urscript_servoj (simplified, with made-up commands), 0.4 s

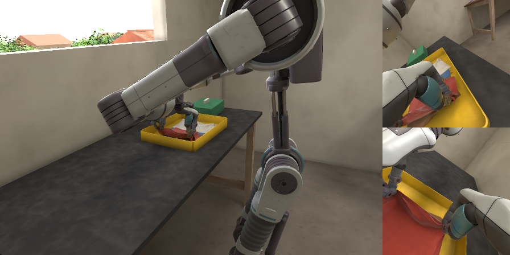R joints 37 63 -48 94 100 -59 -66, 558 -363 64, -1 1 -100, 24 97 1, 0, tips 18 43 152, 27 59 153, 6 63 153. L joints 67 6 -96 97 68 -49 -14, 369 -318 64, -1 0 -100, 24 97 0, 0, tips 20 -45 153, 30 -61 154, 6 -59 152. Torso joints 570. Base. Camera -16 906 565, 28 -90 -35, -96 -29 -3
right: servoj([0.6506, 1.0988, -0.8368, 1.6348, 1.7515, -1.0321, -1.1432])
right: rq_move(255)
right: set_thumb([0.018, 0.043, 0.152])
right: set_index([0.027, 0.059, 0.153])
right: set_middle([0.006, 0.063, 0.153])
left: servoj([1.1611, 0.1095, -1.6717, 1.6940, 1.1899, -0.8591, -0.2412])
left: rq_move(255)
left: set_thumb([0.020, -0.045, 0.153])
left: set_index([0.030, -0.061, 0.154])
left: set_middle([0.006, -0.059, 0.152])
set_torso([0.570])
set_base([0.000, 0.000, 0.0000])

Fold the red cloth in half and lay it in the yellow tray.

right: servoj([0.6518, 1.0665, -0.8477, 1.6289, 1.7194, -1.0179, -1.1247])
right: set_thumb([0.024, 0.063, 0.145])
right: set_index([0.029, 0.045, 0.148])
right: set_middle([0.006, 0.058, 0.150])
left: servoj([1.1498, 0.1420, -1.6784, 1.7008, 1.1922, -0.8452, -0.2685])
left: set_thumb([0.024, -0.068, 0.144])
left: set_index([0.029, -0.045, 0.147])
left: set_middle([0.006, -0.055, 0.150])
